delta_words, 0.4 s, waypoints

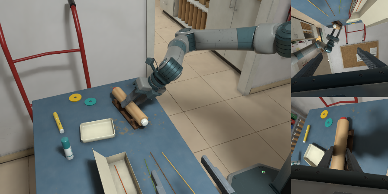R -74 679 792, -62 77 14, 73 50 47, 44. L 85 528 368, -33 7 94, -94 -2 -33, 128. Camera 1544, 0 63 78, 100 1 0

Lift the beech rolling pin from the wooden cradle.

R left 1 up 20 tipaway 0 close 10 L left 8 up 2 away 12 tipnear 3 cw 2 tipleft 8 close 38
